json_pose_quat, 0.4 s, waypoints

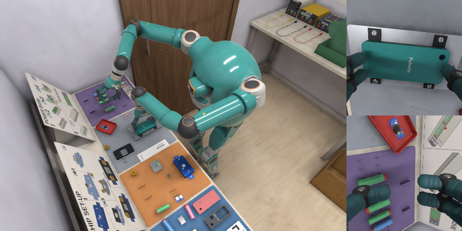R 572 -260 137, 54 -3 -84, 84 5 54, 29, tips 0 -24 130, 12 23 131, -12 22 131. L 445 -70 47, -2 -1 -100, 100 9 -2, 94, tips 0 56 146, 12 -55 147, -12 -55 147. Base. Camera 691 629 1008, -33 -54 -78, -85 53 0
{"right": {"position": [0.572, -0.260, 0.137], "rotation": [0.213, 0.663, 0.694, 0.183], "gripper": 0.029, "thumb": [0.000, -0.024, 0.130], "index": [0.012, 0.023, 0.131], "middle": [-0.012, 0.022, 0.131]}, "left": {"position": [0.445, -0.070, 0.047], "rotation": [0.004, -0.675, -0.737, 0.010], "gripper": 0.094, "thumb": [0.000, 0.056, 0.146], "index": [0.012, -0.055, 0.147], "middle": [-0.012, -0.055, 0.147]}, "base": [0.000, 0.000, 0.000]}

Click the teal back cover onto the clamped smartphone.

{"right": {"position": [0.571, -0.260, 0.137]}, "left": {"position": [0.444, -0.068, 0.054], "rotation": [0.008, -0.663, -0.748, 0.009], "gripper": 0.095, "thumb": [0.000, 0.056, 0.145], "index": [0.012, -0.055, 0.146], "middle": [-0.012, -0.055, 0.146]}}
